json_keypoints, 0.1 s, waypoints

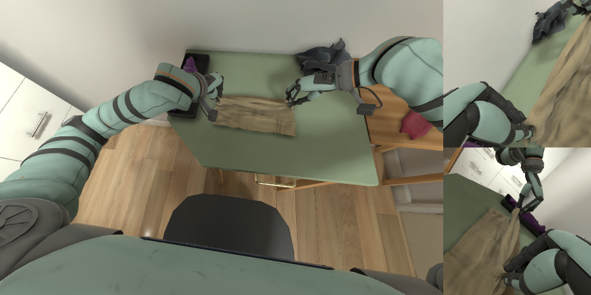R 501 -151 829, 3 18 -98, 21 96 18, 0, tips 11 34 104, 18 44 106, 4 45 105. L 505 74 822, 16 -6 -98, -91 37 -17, 0, tips 13 -32 105, 17 -43 106, 3 -39 106. Base. Camera 207 9 1203, 33 8 -94, 13 -99 -4
{"right": {"points": [497.7, -171.9, 946.9, 499.3, -160.4, 827.0, 503.5, -141.2, 830.6], "thumb": [11.1, 34.1, 103.9], "index": [18.1, 43.7, 105.8], "middle": [3.8, 45.1, 105.0]}, "left": {"points": [485.8, 82.2, 940.4, 496.0, 78.2, 820.5, 514.2, 70.8, 824.0], "thumb": [13.4, -32.1, 105.5], "index": [17.1, -43.2, 105.8], "middle": [3.1, -39.4, 105.6]}, "base": [0.0, 0.0, 0.000]}

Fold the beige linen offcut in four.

{"right": {"points": [474.7, -172.1, 924.0, 476.2, -160.9, 804.1, 480.4, -141.7, 807.6], "thumb": [13.9, 45.8, 99.5], "index": [17.0, 33.9, 101.9], "middle": [3.2, 42.1, 103.7]}, "left": {"points": [466.6, 82.3, 921.1, 476.7, 78.1, 801.2, 495.1, 70.6, 804.7], "thumb": [13.9, -49.4, 99.1], "index": [16.5, -32.7, 102.0], "middle": [3.9, -34.1, 102.8]}, "base": [0.0, 0.2, 0.000]}
